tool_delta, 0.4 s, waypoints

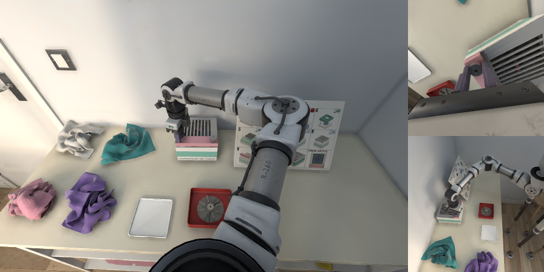R -101 547 529, 0 100 0, 30 0 95, 27. Base. Head 2 46. Camera 683, 0 72 70, 100 0 0

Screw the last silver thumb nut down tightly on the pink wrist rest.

R500499501501500501511 E500500
